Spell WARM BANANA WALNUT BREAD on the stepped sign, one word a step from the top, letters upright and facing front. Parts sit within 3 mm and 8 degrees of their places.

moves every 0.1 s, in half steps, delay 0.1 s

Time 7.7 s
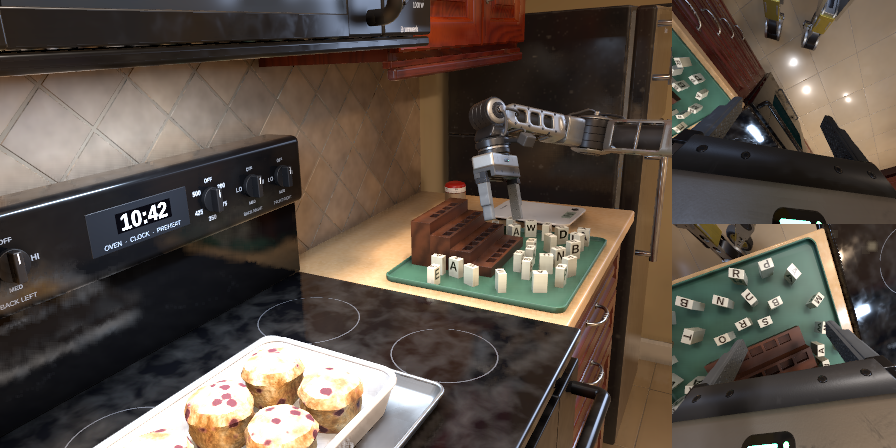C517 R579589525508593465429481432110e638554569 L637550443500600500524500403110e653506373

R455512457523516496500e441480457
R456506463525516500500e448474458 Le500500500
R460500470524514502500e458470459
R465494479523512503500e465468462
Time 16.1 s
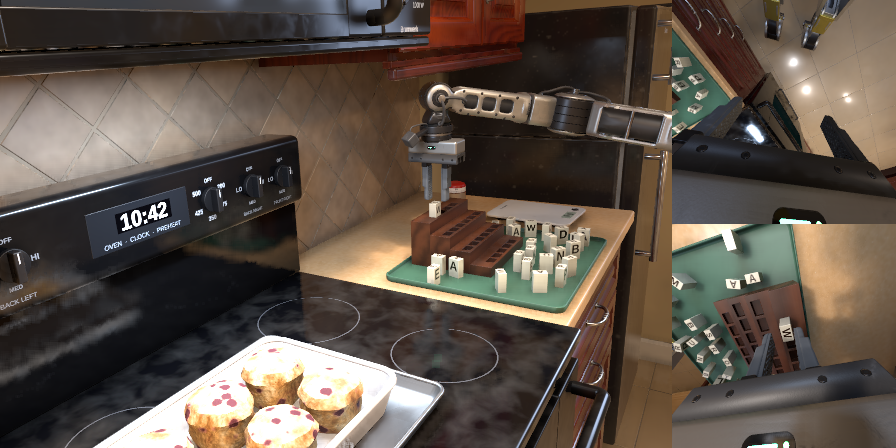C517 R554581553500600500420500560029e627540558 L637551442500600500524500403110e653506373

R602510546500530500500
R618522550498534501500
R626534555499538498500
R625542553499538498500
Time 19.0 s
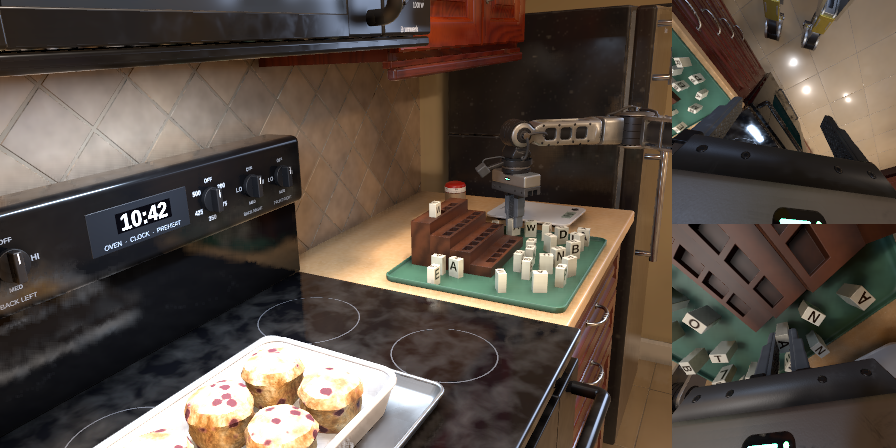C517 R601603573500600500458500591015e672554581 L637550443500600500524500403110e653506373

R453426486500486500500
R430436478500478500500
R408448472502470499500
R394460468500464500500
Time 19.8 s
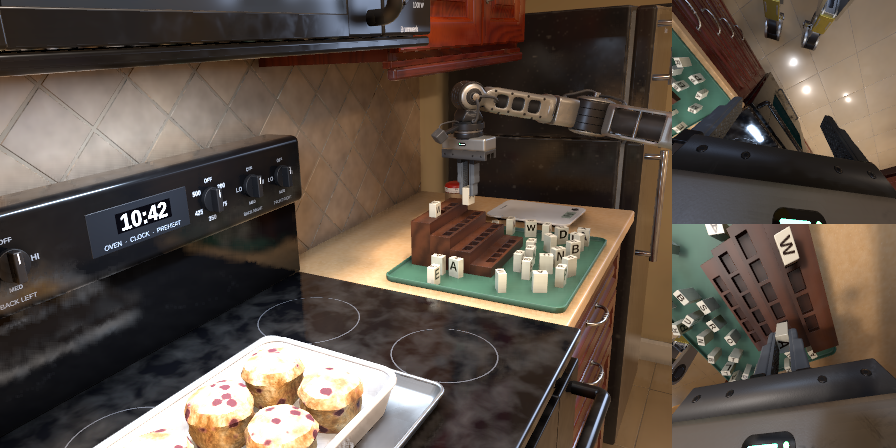C517 R567583562501600500426501567015e634542566 L637551442500600500524500403110e653506373

R443504484501480502500
R465502490501488502500
R485500497
R496502500
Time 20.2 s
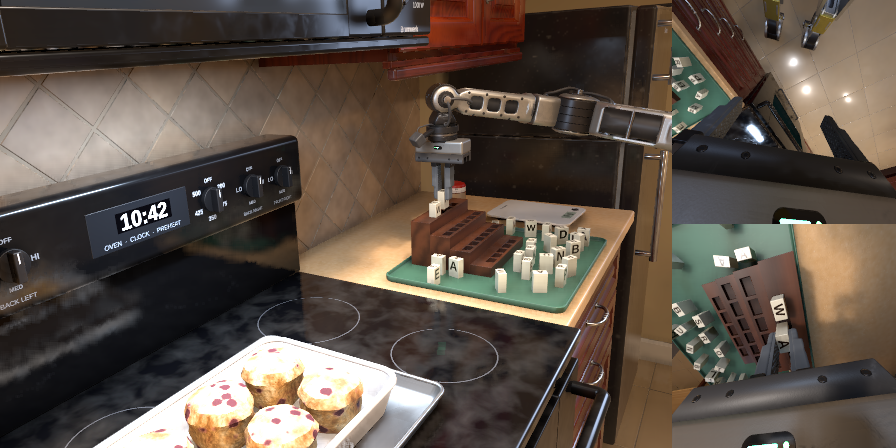C517 R556583559500600500418500557015e627541558 L637551442500600500524500403110e653506373

R499504503
R501506502
R500504500
hold
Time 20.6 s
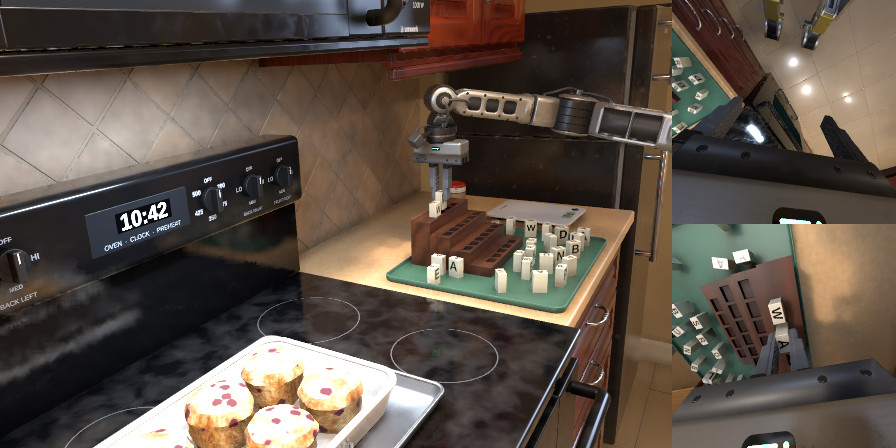C517 R556584559500600500418500557015e627541558 L637551443500600500524500403110e653506373

hold
R500504500
R500508500
R501516502
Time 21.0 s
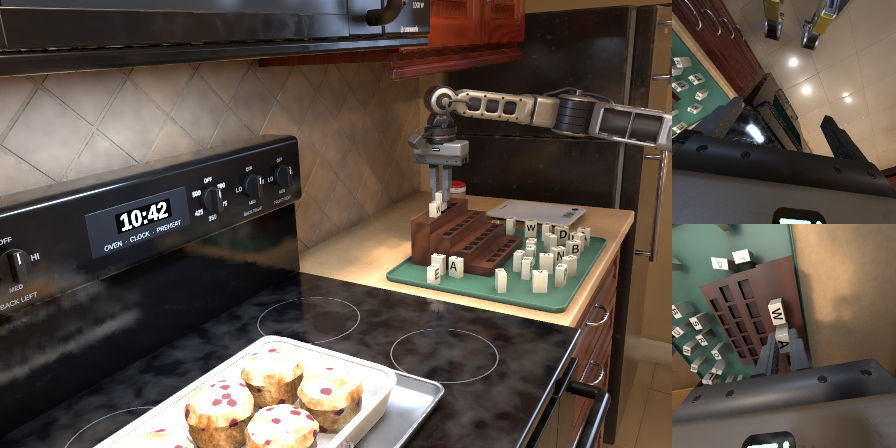C517 R556584559500600500418500557015e627541558 L637551443500600500524500403110e653506373

R503520501
R502516499
R500510500
hold
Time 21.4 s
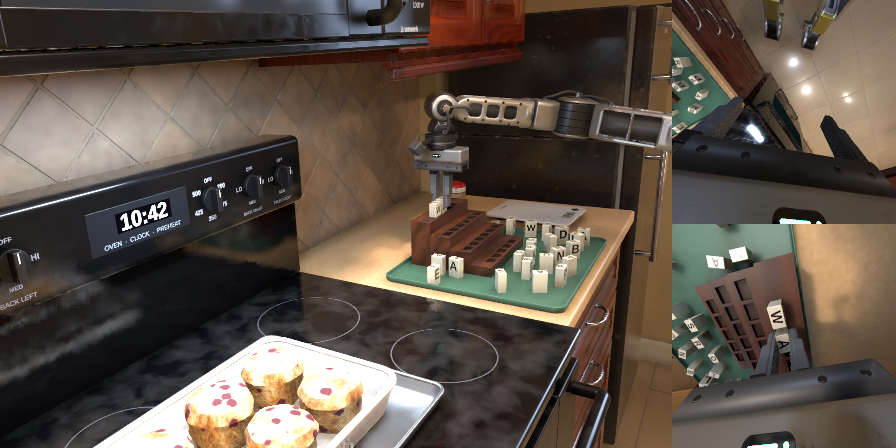C517 R556588559500600500418500557015e627542559 L637550443500600500524500403110e653506373

hold
hold
R500504500500500500514
hold
hold
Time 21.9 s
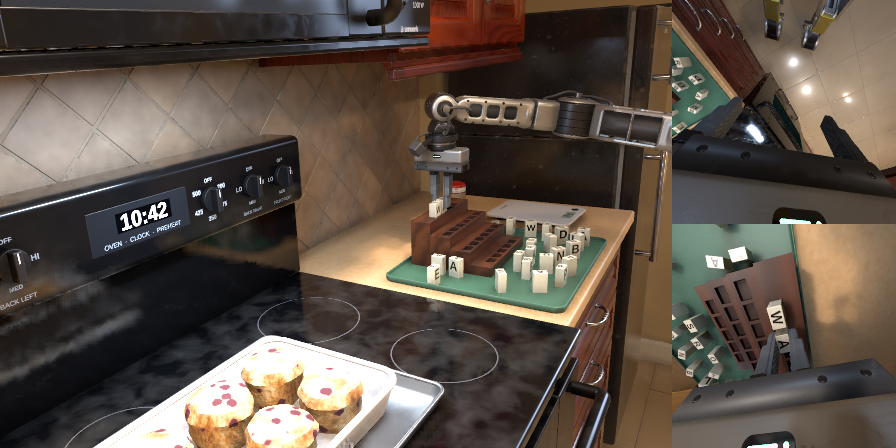C517 R556588559500600500418500557029e627543559 L637551442500600500524500403110e653506373

hold
R500486500
R500464500
R502458496500494500500
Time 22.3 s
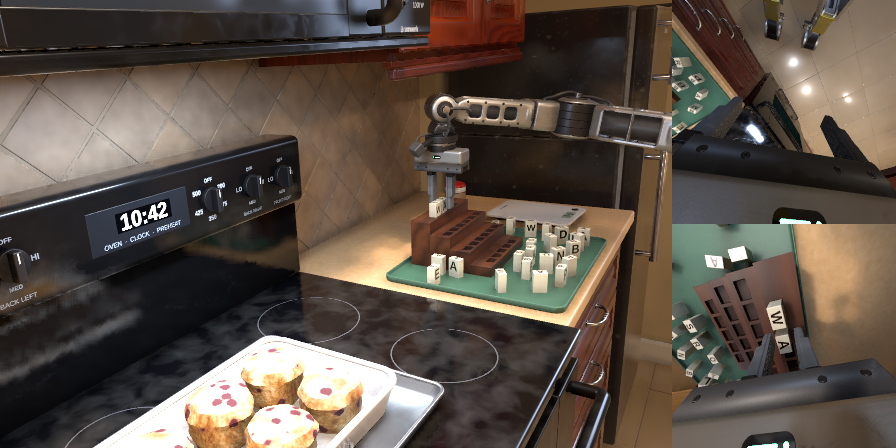C517 R556586559500600500418500557029e627542559 L637550443500600500524500403110e653506373

R511472491500484500500
R525488483500468500500
R541496475500448500500
R556502461500426500500
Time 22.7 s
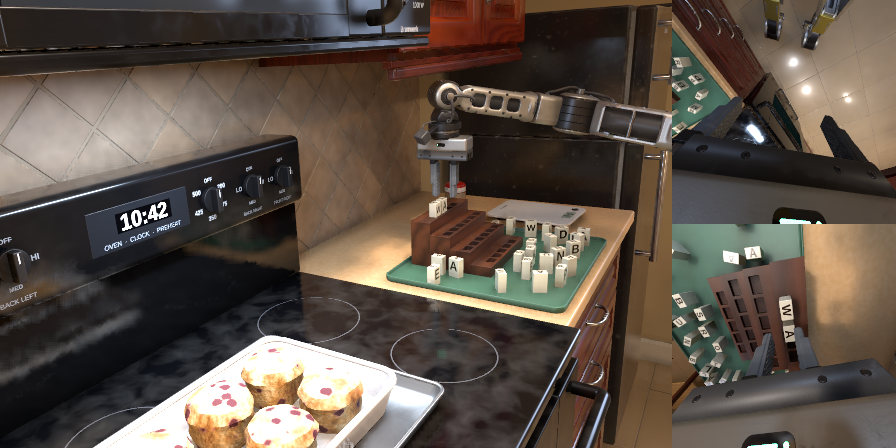C517 R560581557500600500409500542029e631541563 L637551443500600500524500403110e653506373

R571508451500408500500
R577526445499398498500
R580552443501394497500
R580572443499394498500
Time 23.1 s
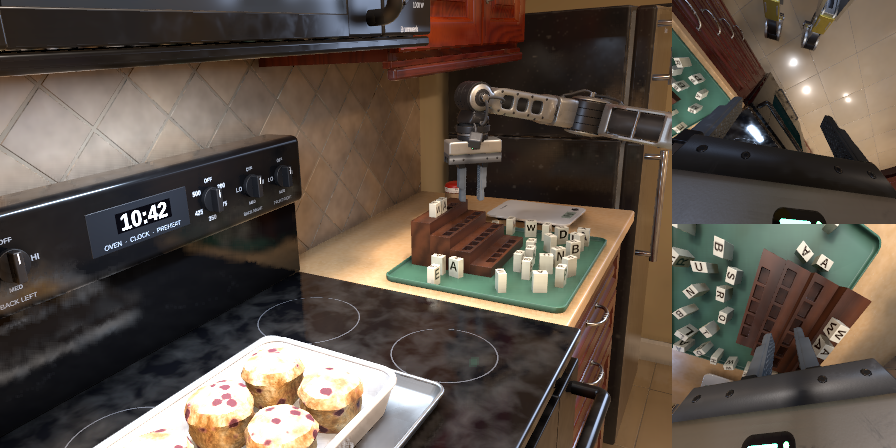C517 R574585546499600500403500476029e642546571 L637550443500600500524500403110e653506373

R580580443499394498500
R580574443499394498500
R577556442499396498500
R577534440499396498500
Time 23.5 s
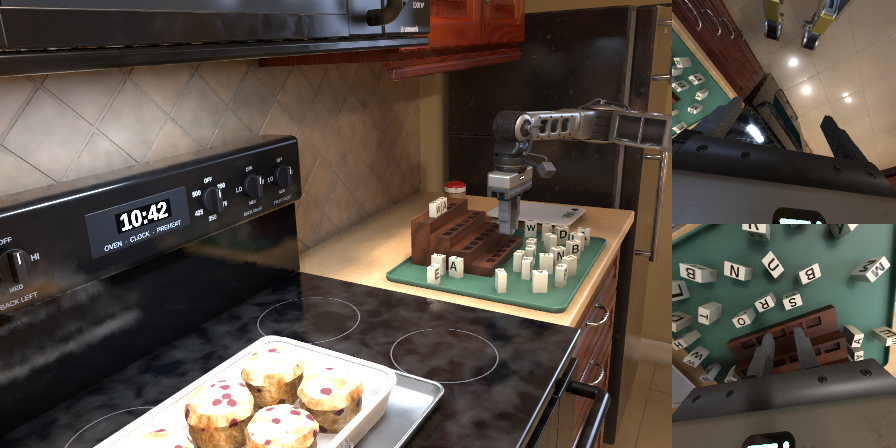C517 R591600534500600501449500414029e651550576 L637550443500600500524500403110e653506373

R577514440499394498500
R571502443499402498500
R559500450499416498500
R542500460499436498500
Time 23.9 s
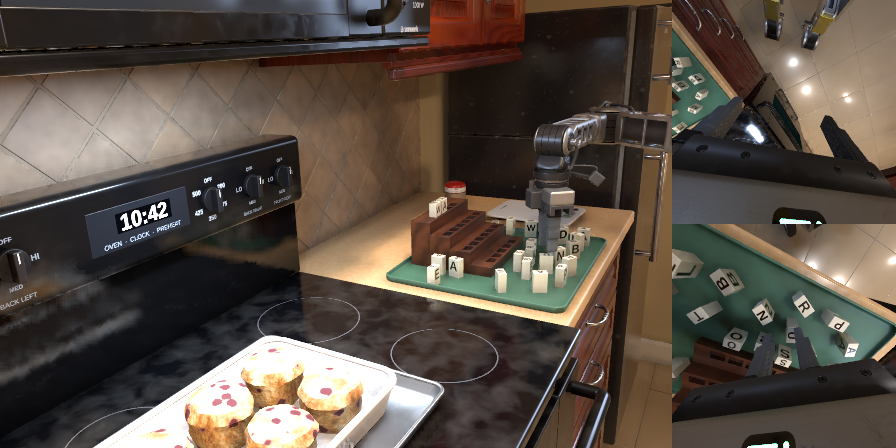C517 R607603522500600500520500402029e653550577 L637550442500600500524500403110e653506373

R524498470499458498500
R511498482500478500500
R502500492500492500500
R499502498
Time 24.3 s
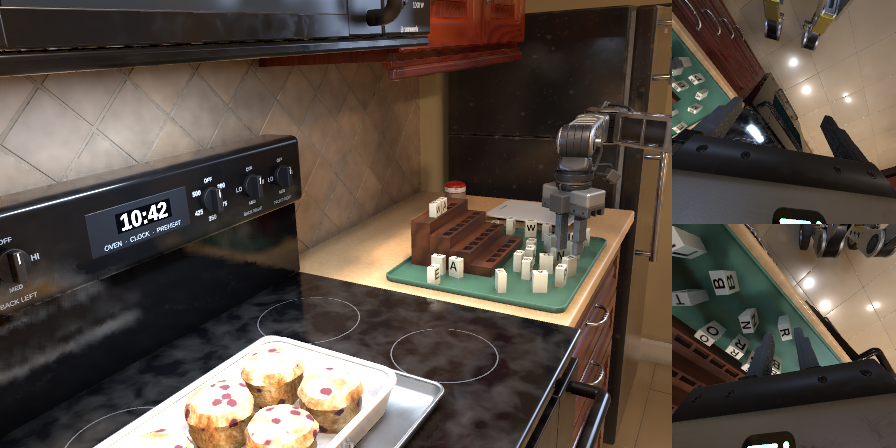C517 R612603516500600500546500411029e651550576 L637551442500600500524500403110e653506373

R500504500
R500504500500500500500
hold
hold
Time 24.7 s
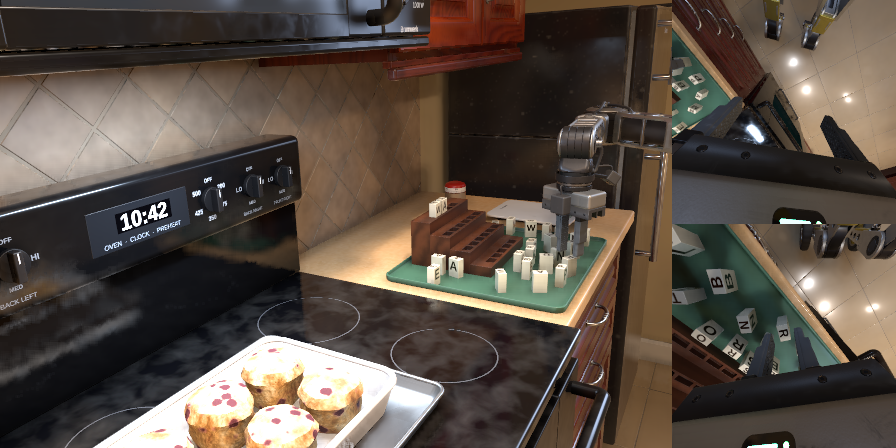C517 R612604516500600500546500411029e651550576 L637550443500600500524500403110e653506373

R500506500
R501514502
R501526502
R500534500
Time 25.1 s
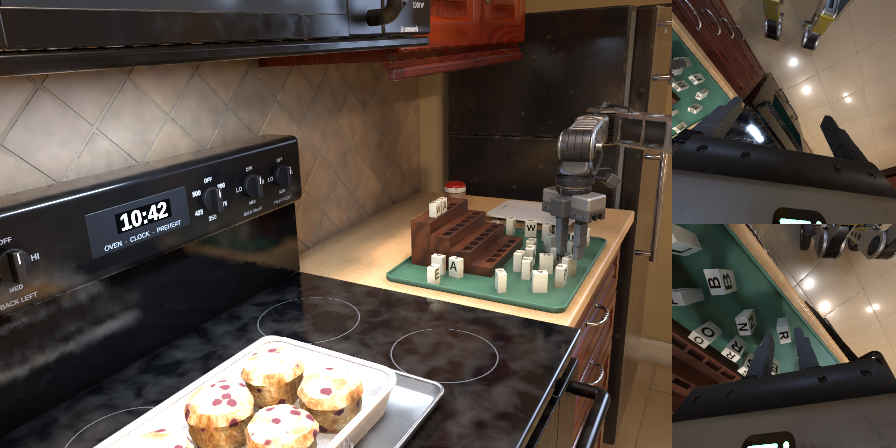C517 R612606516500600500546500411029e652551576 L637550443500600500524500403110e653506373

R500528500
R500514500500500500471
R500504500
R500502500
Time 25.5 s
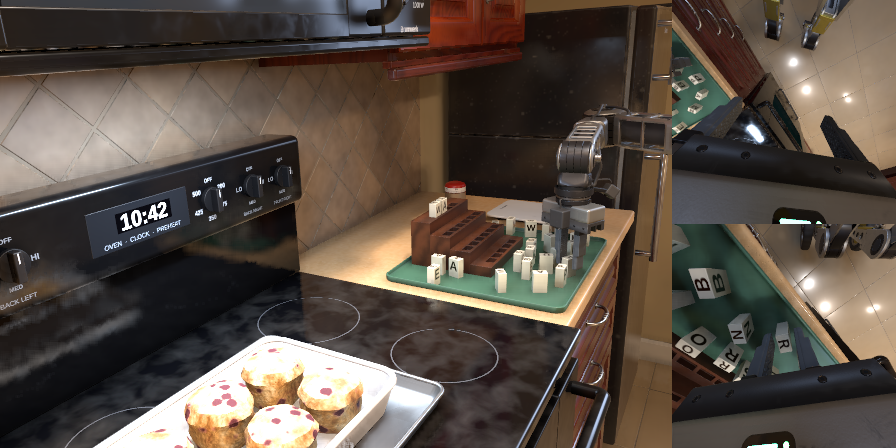C517 R612610516500600500546500411015e651551576 L637550443500600500524500403110e653506373

hold
R500498500
R500478500
R498454501500502500500
R495436507500510500500
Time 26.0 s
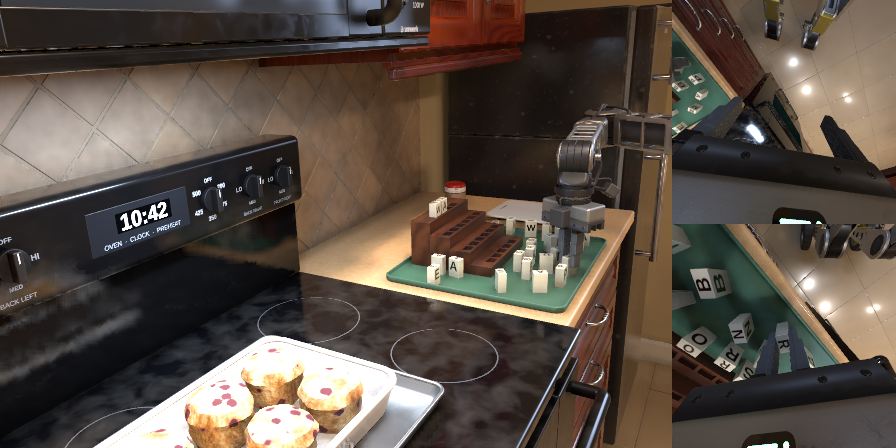C517 R612607516500600500546500411015e652551576 L637551443500600500524500403110e653506373

R489432518500522500500
R479438535500542500500
R468444553500564500500
R454452570500584500500
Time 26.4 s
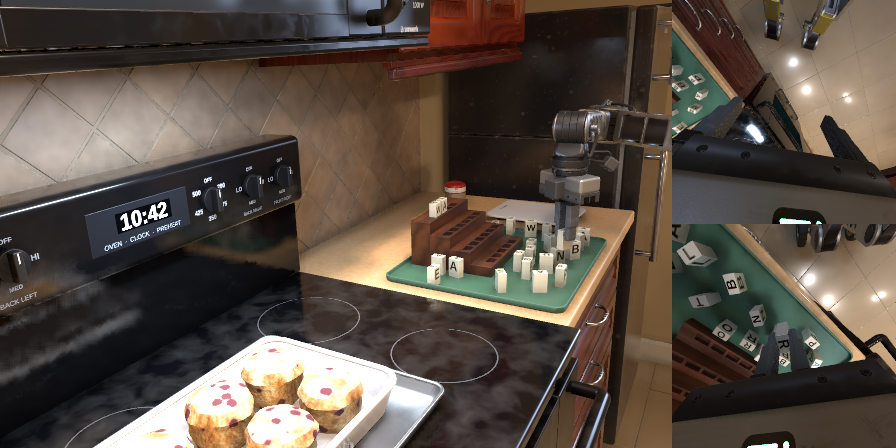C517 R608594522500600500524500403015e654549577 L637551442500600500524500403110e653506373

R447460581500598500500
R444466583500604500500
R441472582500604500500
R437478580502604499500
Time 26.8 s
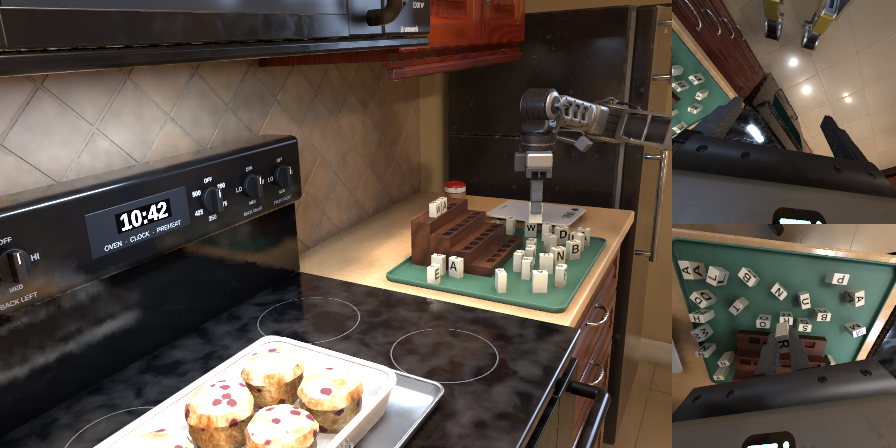C517 R597585538500600499454499411015e654549577 L637550443500600500524500403110e653506373

R433482577503606501500
R431488574503606501500
R427492569501604502500e459488480
R421496563501604502500e447482472
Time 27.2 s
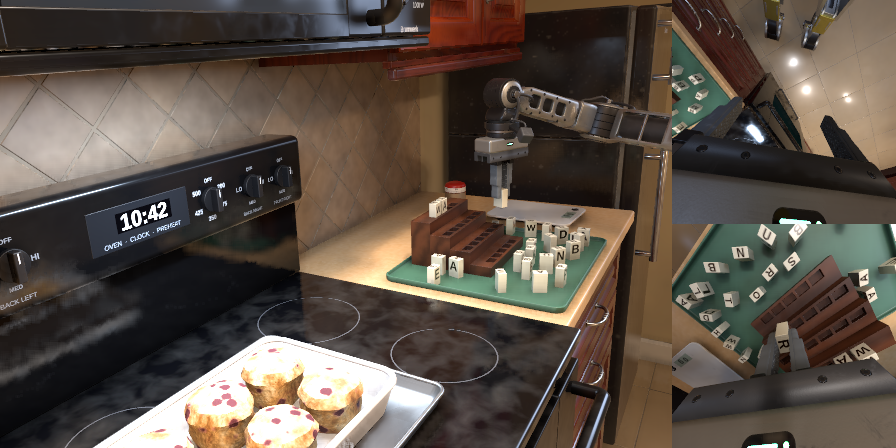C517 R583582555501600499405500469015e647548574 L637550443500600500524500403110e653506373

R416498555503602501500e438482464
R419500539503592501500
R429502524503576501500
R449504511503552501500
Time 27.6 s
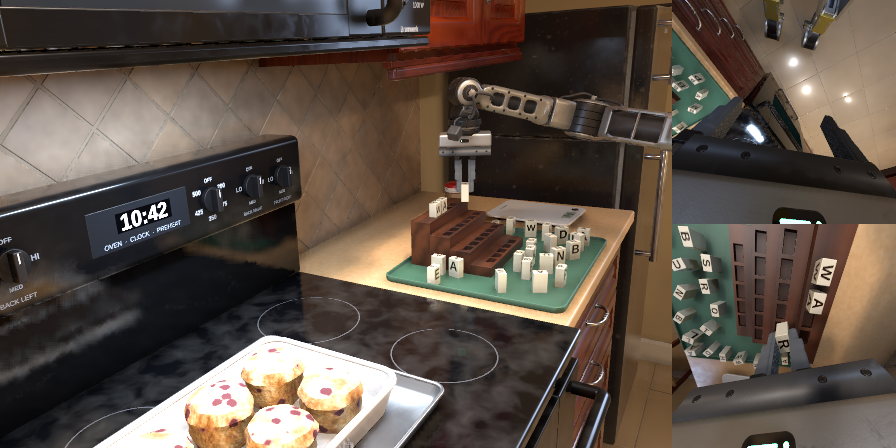C517 R566581565501600499408501539015e634545566 L637550443500600500524500403110e653506373

R467508503503532501500
R484510500501514502500
R495510499501504502500
R499510498
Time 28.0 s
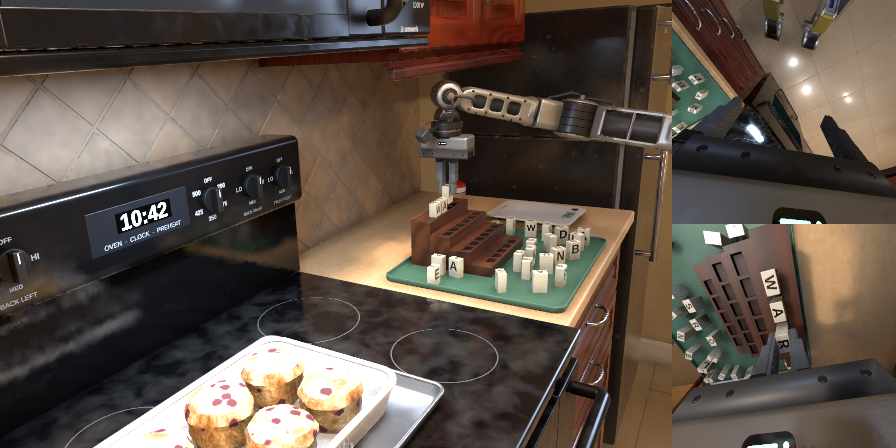C517 R561583566500600500418500557015e630544562 L637551442500600500524500403110e653506373

R500508500
hold
hold
hold
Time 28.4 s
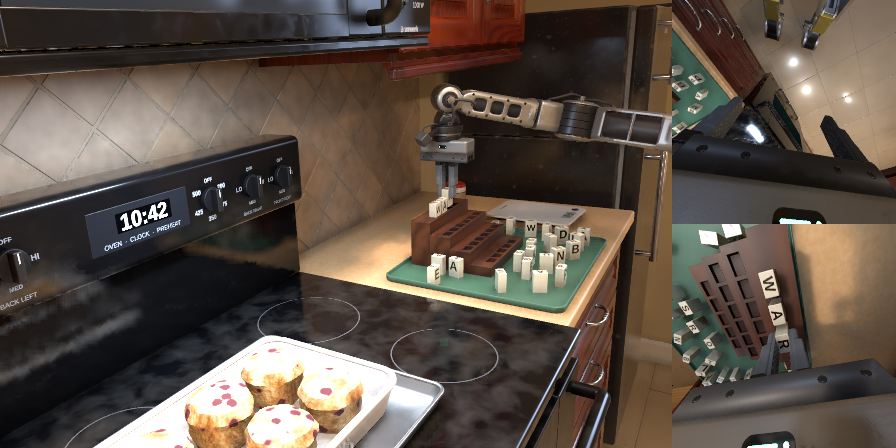C517 R561584566500600500418500557015e631545563 L637550443500600500524500403110e653506373

R500504500
R500508500
R500516500
R500520500
R500516500
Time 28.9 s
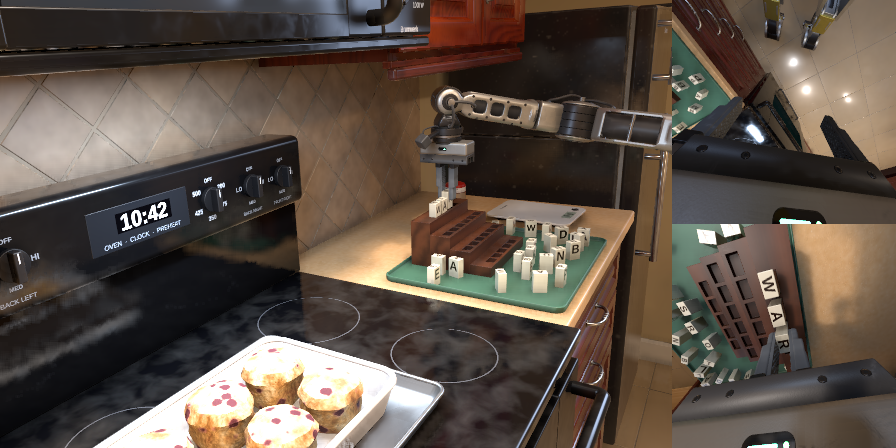C517 R560586566500600500418500557015e631546563 L637551443500600500524500403110e653506373

R500510500
hold
hold
hold
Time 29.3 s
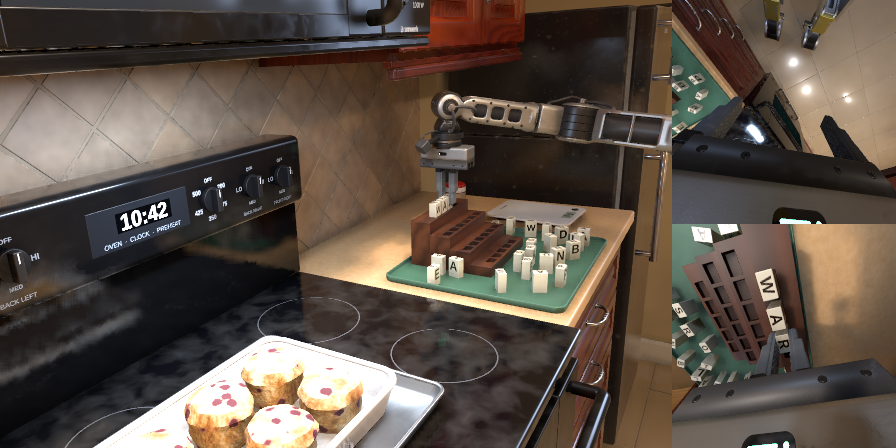C517 R561588566500600500418500557015e631546563 L637550442500600500524500403110e653506373

R500504500500500500514
hold
hold
hold
R500486500
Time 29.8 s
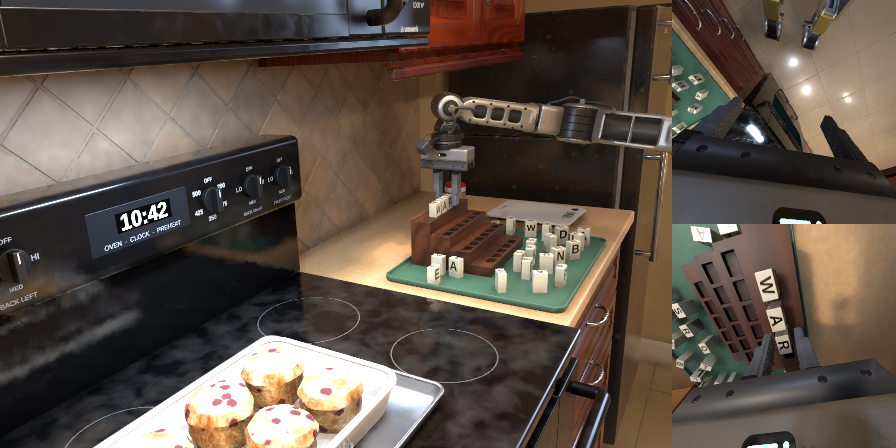C517 R560588566500600500418500557029e631546564 L637551443500600500524500403110e653506373

R500462500
R499456494500498500500
R498472480500496500500
R496490461500490500500
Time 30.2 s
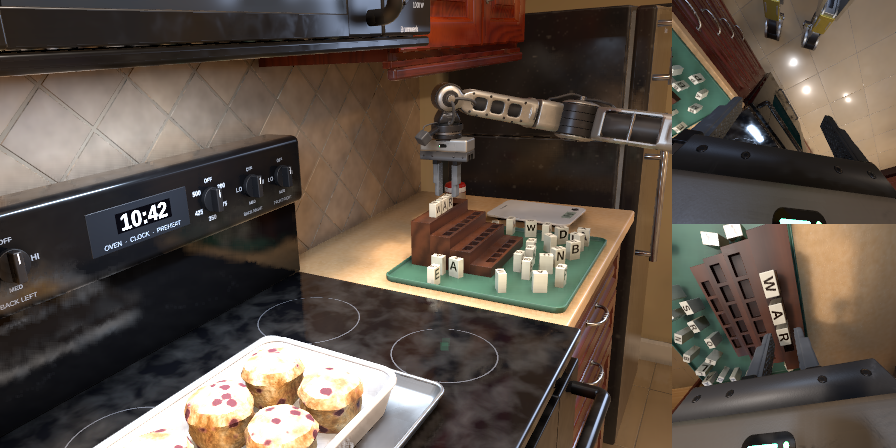C517 R560582565500600500417500556029e630544562 L637550442500600500524500403110e653506373

R493498435500484500500
R494502409499478498500
R498502388499472498500
R509508378500470500500
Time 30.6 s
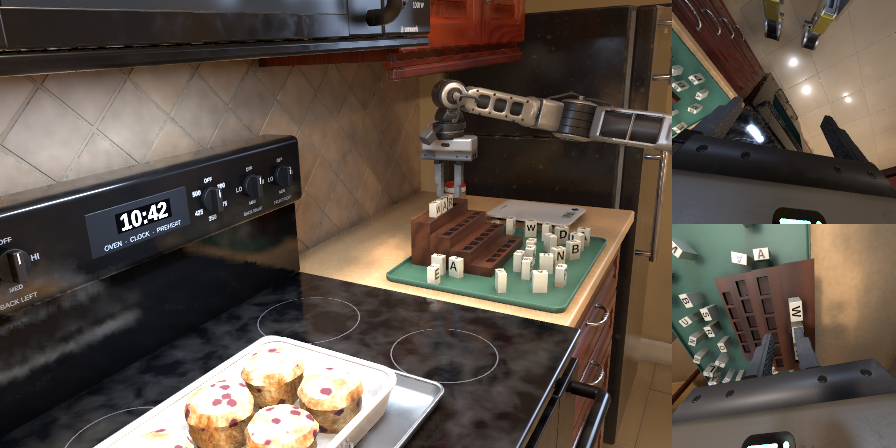C517 R559581550500600500411500545029e628545560 L637550443500600500524500403110e653506373

R518520375500470500500e489502488
R529532378500470500500
R539538379500470500500
R543544390497472499500
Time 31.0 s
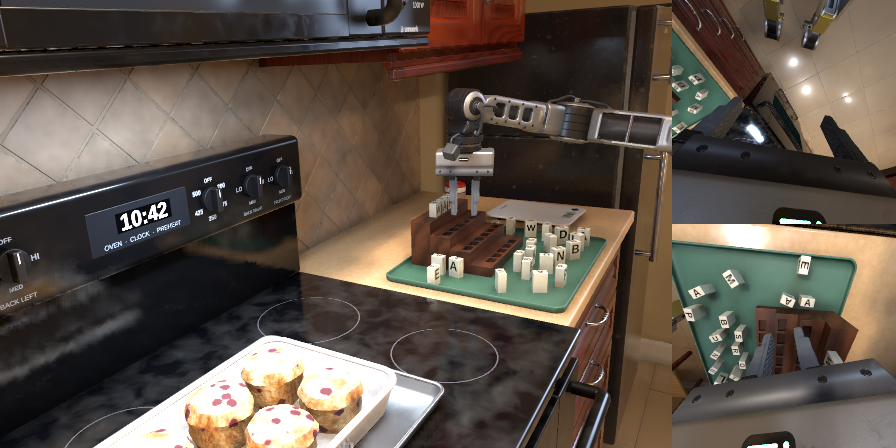C517 R564586523500600501403500524029e625546557 L637551442500600500524500403110e653506373

R544548408497474499500
R538548433500480500500
R526546457500488500500
R512542477
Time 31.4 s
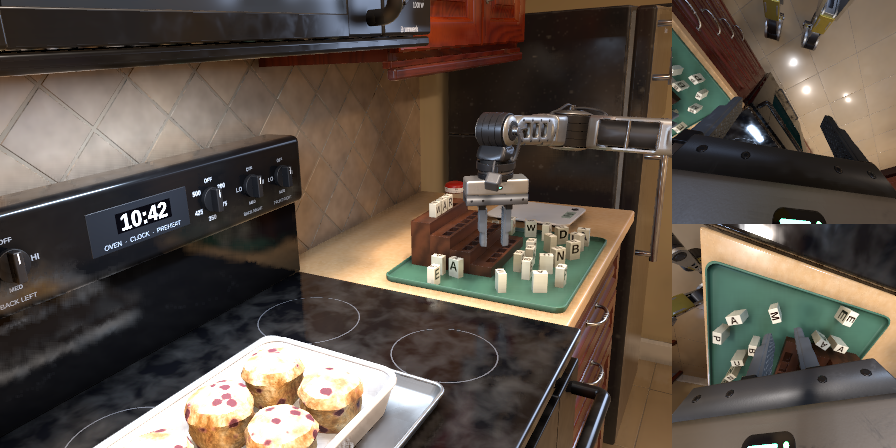C517 R573596505500600501400500507029e623550555 L637550442500600500524500403110e653506373

R505538493499498498500
R502528499
R500516500
R498506501
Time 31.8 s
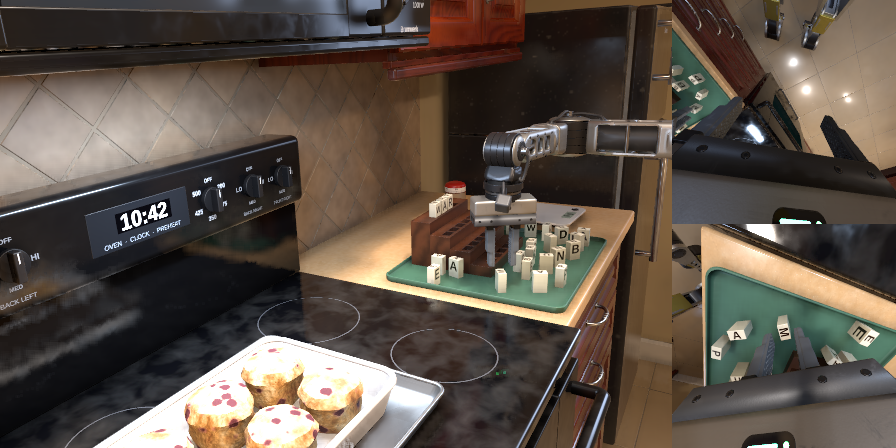C517 R574603504500600500400500505029e623552555 L637551443500600500524500403110e653506373

R498502501
hold
hold
R500504500
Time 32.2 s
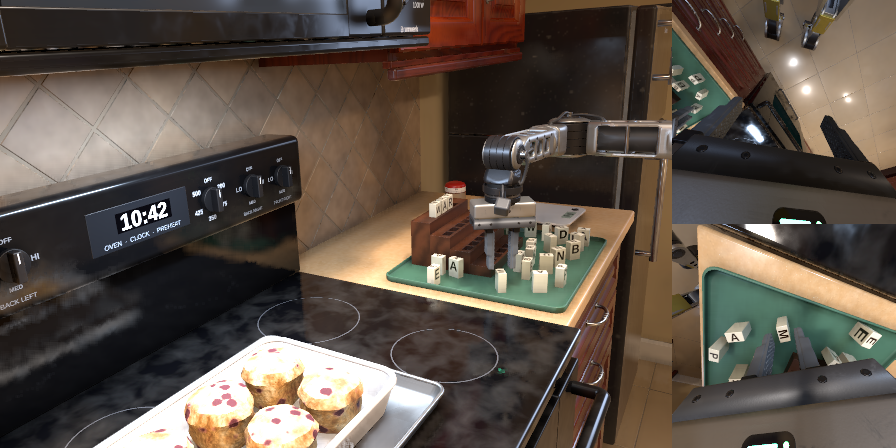C517 R574604504500600500400500505029e623552555 L637551443500600500524500403110e653506373

R500512500
R501526502
R501534502
R500528500
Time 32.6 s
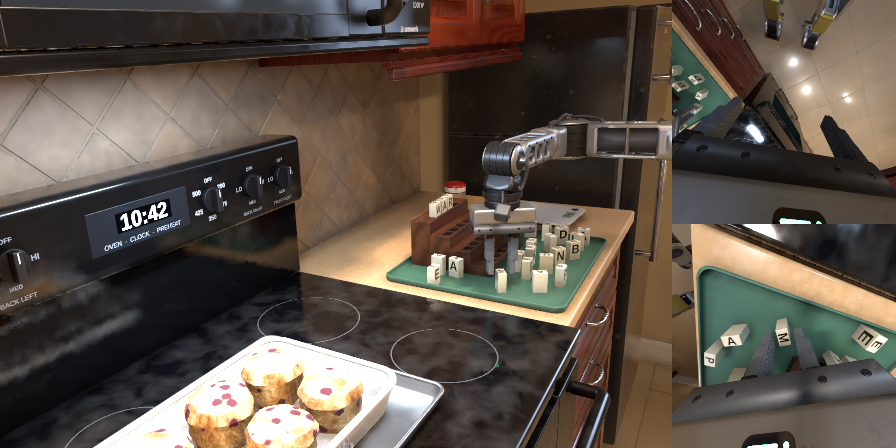C517 R574608504501600500400501505029e623554555 L637551443500600500524500403110e653506373

R499514498498500501471
hold
R501502502
hold
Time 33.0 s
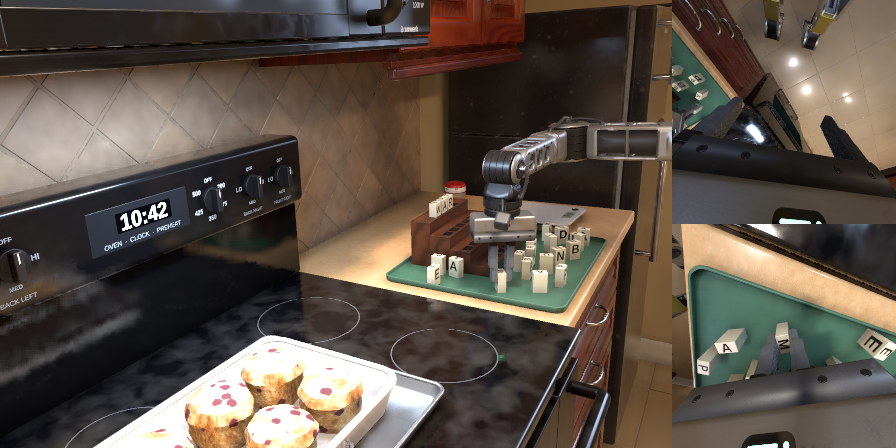C517 R574610504500600500400500505015e624554556 L637550443500600500524500403110e653506373

R500498500
R500484500
R501464502e498480501
R501450511500502500500
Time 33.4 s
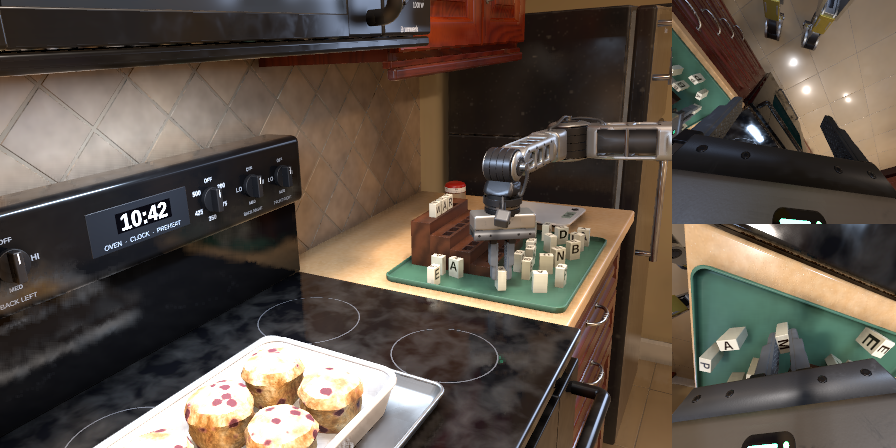C517 R574607504500600500400500505015e624553556 L637551443500600500524500403110e653506373

R505442525500506500500
R508442551500510500500
R512446574502516499500
R514452598502520499500
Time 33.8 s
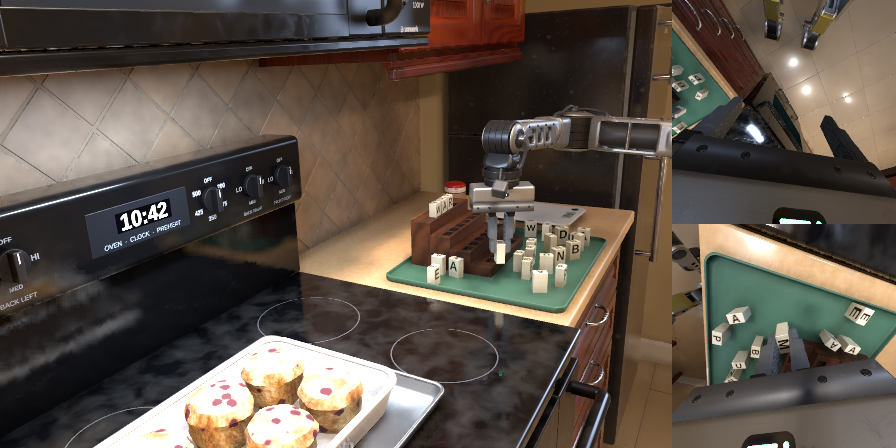C517 R575595514500600500401500513015e629549561 L637550442500600500524500403110e653506373

R516456613500524500500
R515462623500526500500
R510468623500526500500
R505474622502526499500
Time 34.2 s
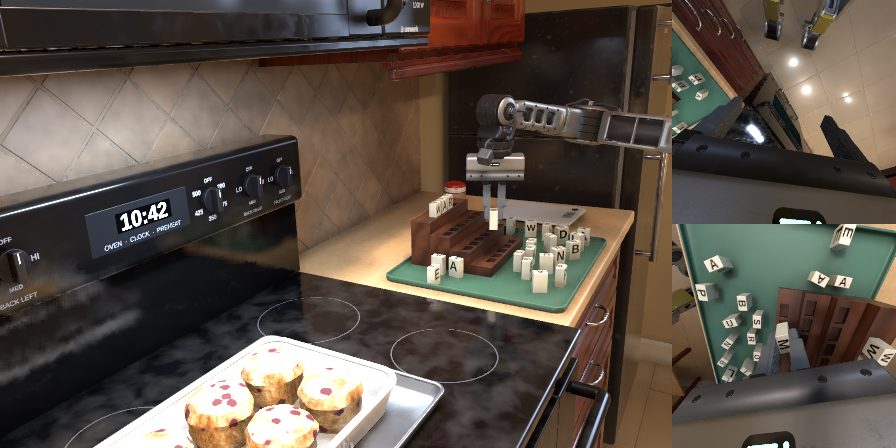C517 R578587539500600499405500531015e641548571 L637550443500600500524500403110e653506373

R498478621502526499500
R485484619500524500500
R473490614501524502500
R456496589503522501500e470486483
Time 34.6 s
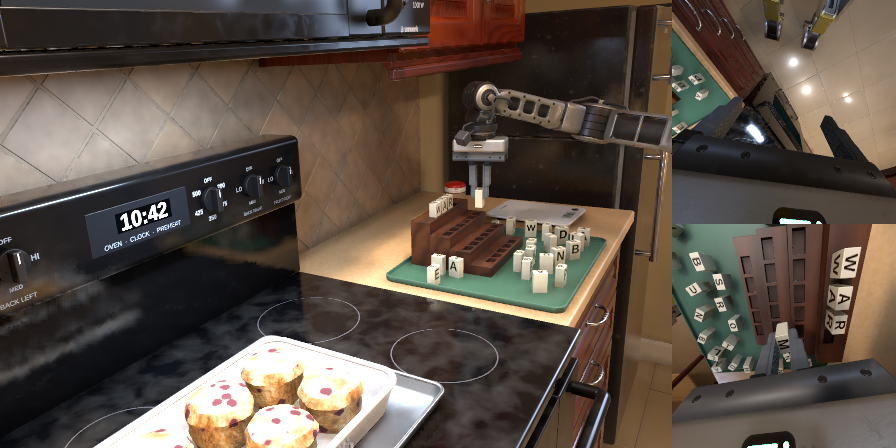C517 R576583564500600499412500548015e644548573 L637550443500600500524500403110e653506373

R444502559503518501500
R449502531503512501500
R463502512503508501500
R479500500
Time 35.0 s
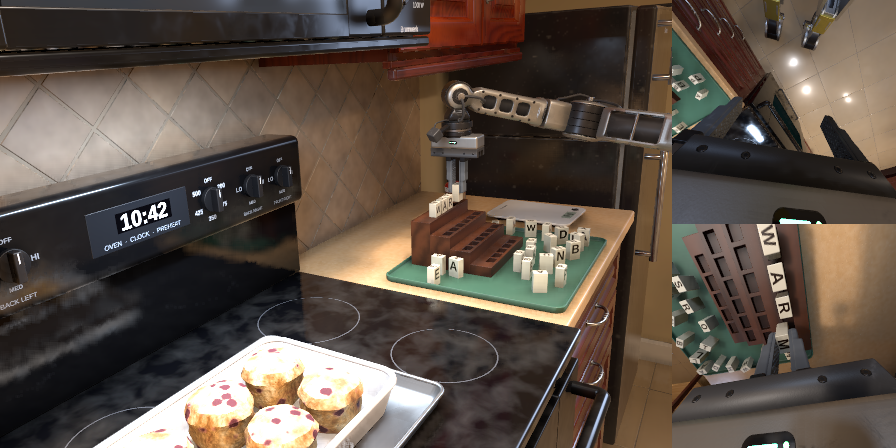C517 R566583573500600500418500557015e636546567 L637551443500600500524500403110e653506373

hold
R499504498
R500506500
hold
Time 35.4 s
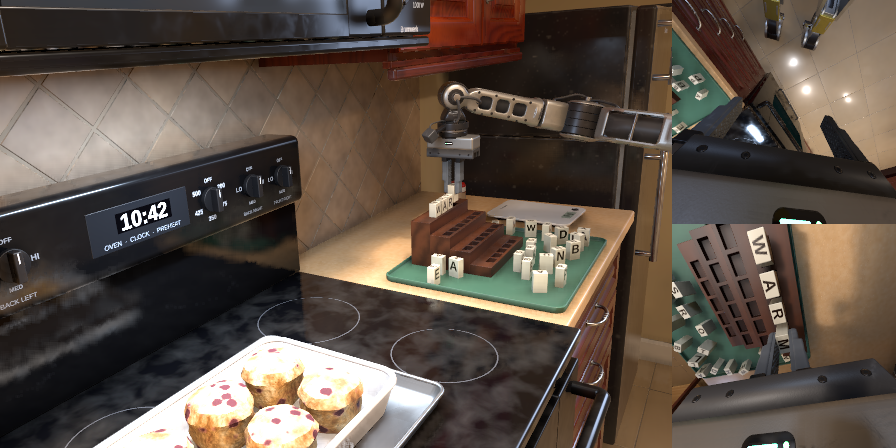C517 R565584573500600501418500557015e635546566 L637550443500600500524500403110e653506373

hold
hold
R499504498
R499510498
R499516498
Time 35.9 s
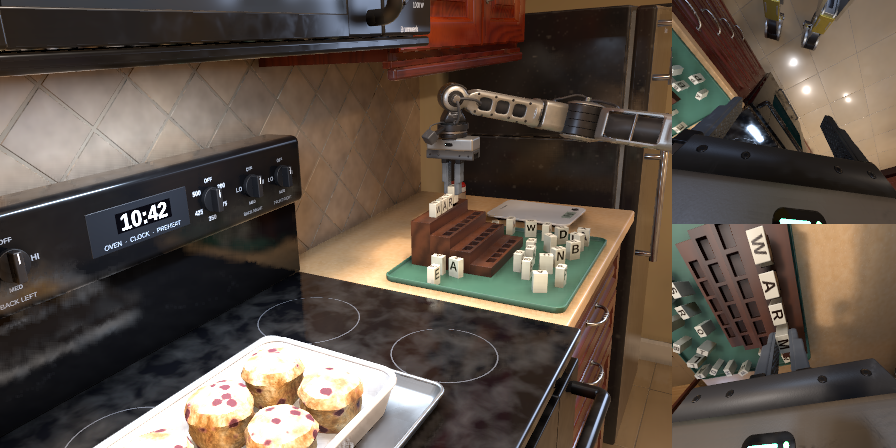C517 R565585573500600500418500557015e635546566 L637550443500600500524500403110e653506373

R500520500
R500516500498500501500
R500510500
hold
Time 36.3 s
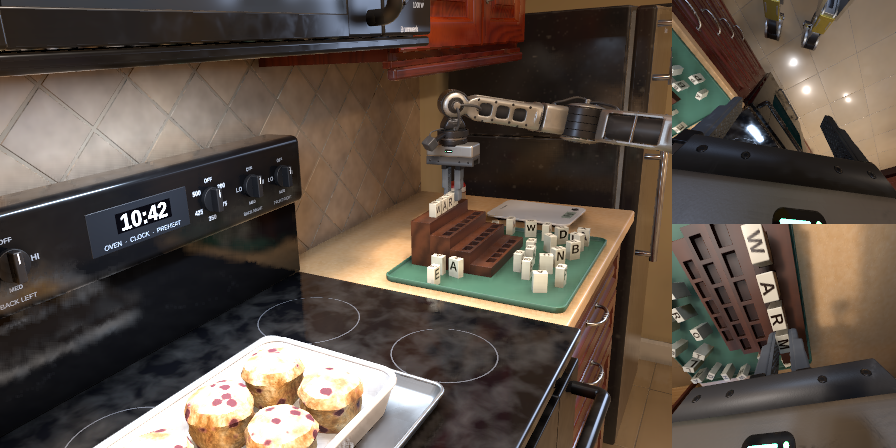C517 R565588573499600500418500557015e636547567 L637550443500600500524500403110e653506373

hold
hold
R500504500499500498514
hold
hold
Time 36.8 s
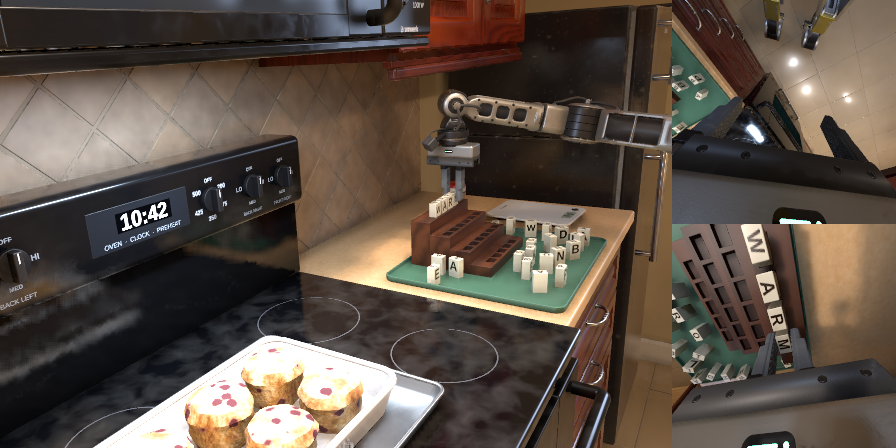C517 R565588573500600500418500557029e635547567 L637551443500600500524500403110e653506373

hold
R500486500
R500462500
R503456494
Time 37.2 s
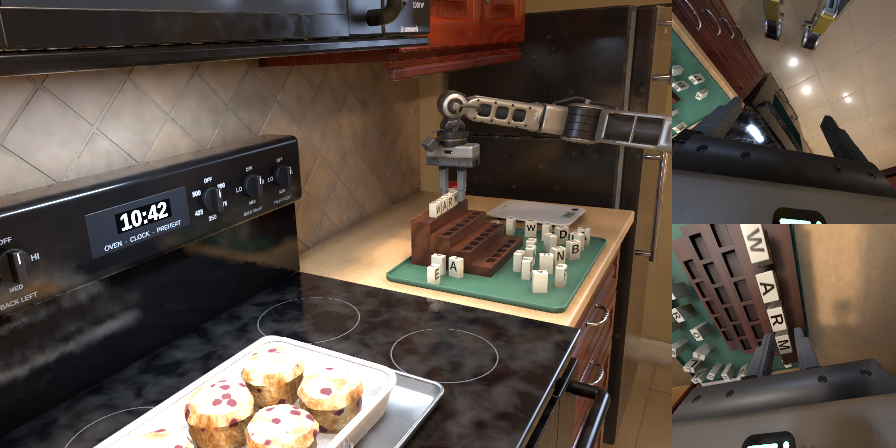C517 R565586573500600499418501557029e635546566 L637551443500600500524500403110e653506373

R507472484
R514490469
R525498447500498500500
R536502422500496500500
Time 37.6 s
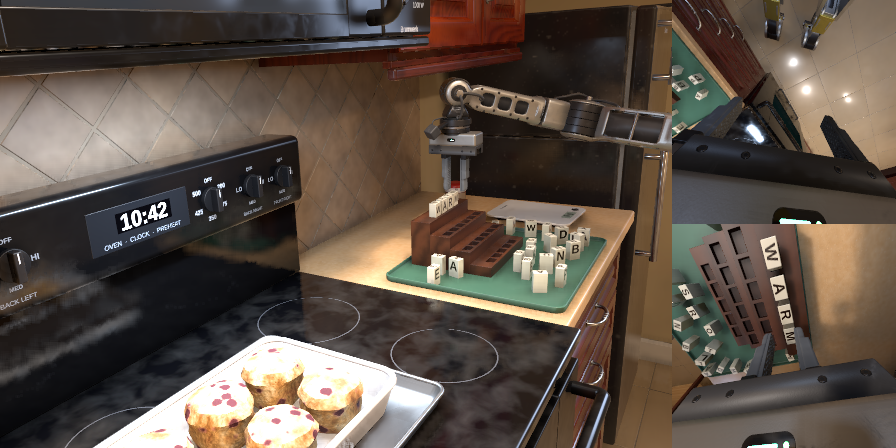C517 R567581568500600500418500557029e637546568 L637551443500600500524500403110e653506373

R544506404500496500500
R548514394500496500500
R551524391500496500500
R551532391499496498500
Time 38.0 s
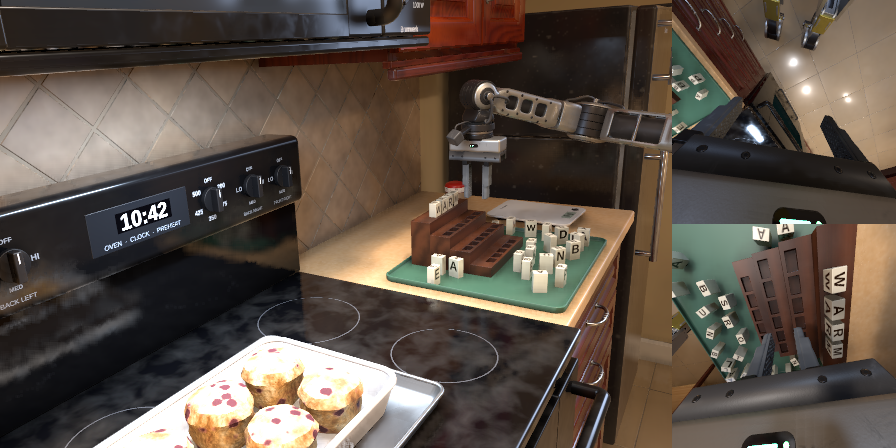C517 R577583547499600501416499554029e642548571 L637550443500600500524500403110e653506373

R551538391499496498500
R546544398499496498500e492502493
R539548411497496499500e489502493
R530546432e489504493
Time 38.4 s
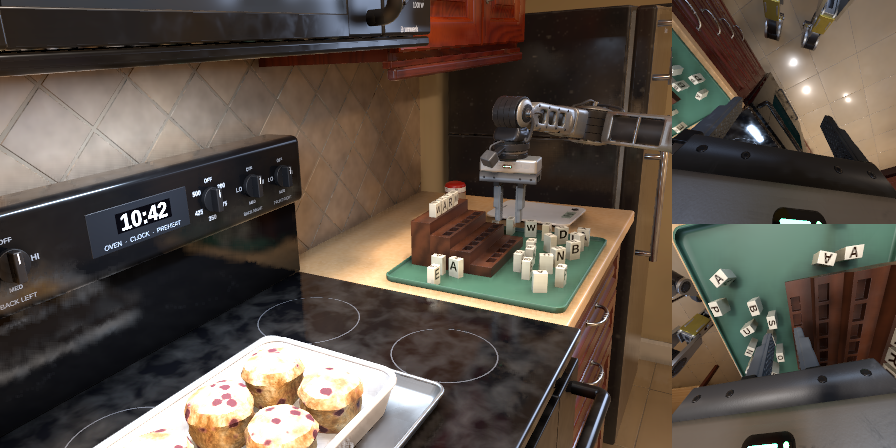C517 R587592525500600501414499552029e641549571 L637550442500600500524500403110e653506373

R521544456
R509540476500498500500
R504534491
R501526497
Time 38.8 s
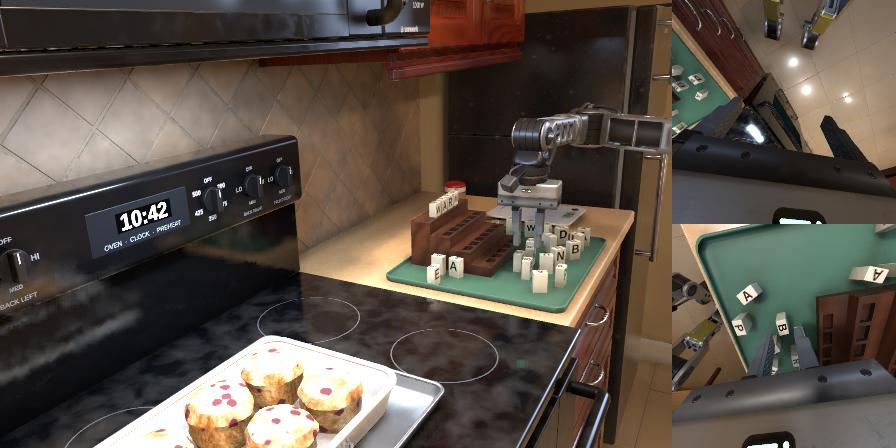C517 R591601517500600500414500551029e639551570 L637550442500600500524500403110e653506373

R500516500
R498508501
hold
hold
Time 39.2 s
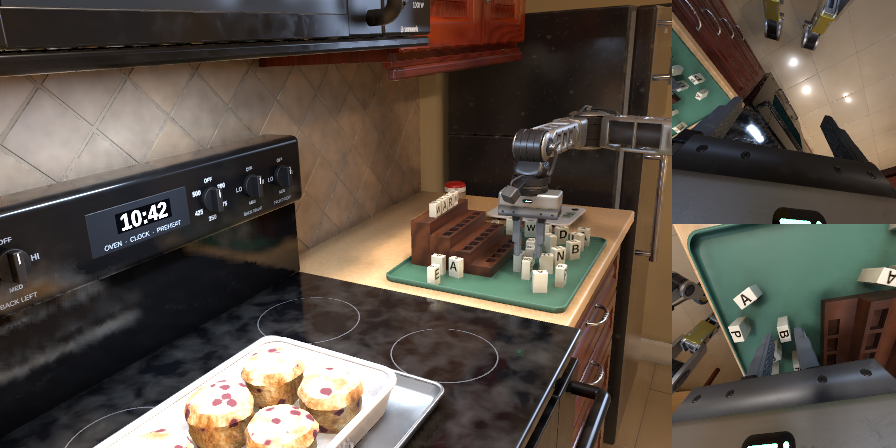C517 R591604517500600500414500550029e639551570 L637550443500600500524500403110e653506373

hold
R501504502
R501510502
R500524500
R500534500
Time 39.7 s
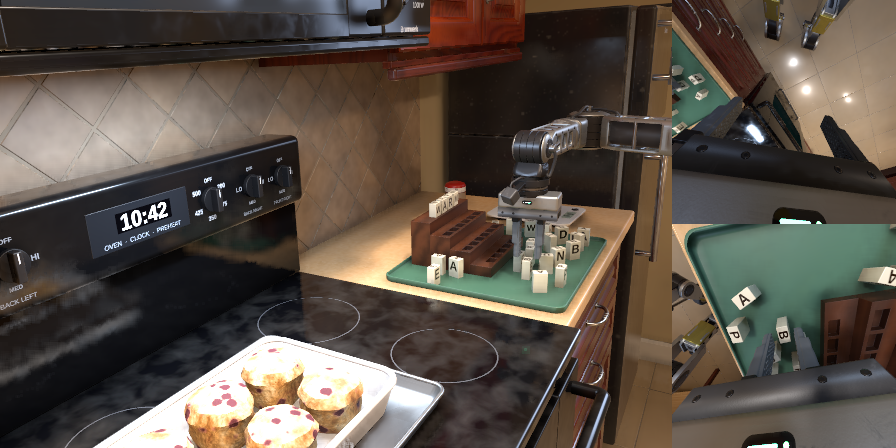C517 R591605517500600500414500550029e640552570 L637550443500600500524500403110e653506373

R500530500
R500516500500500500471
hold
hold
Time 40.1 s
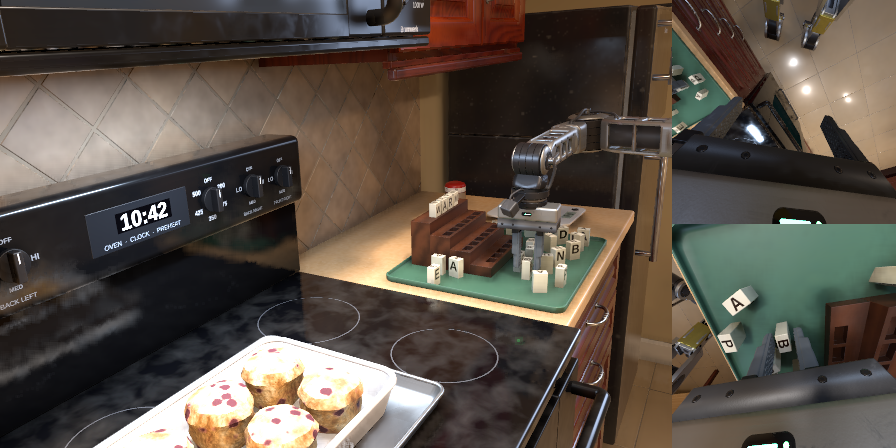C517 R591610517500600500414500550015e639553570 L637550443500600500524500403110e653506373

hold
R500498500
R500482500
R498464501
R489450504
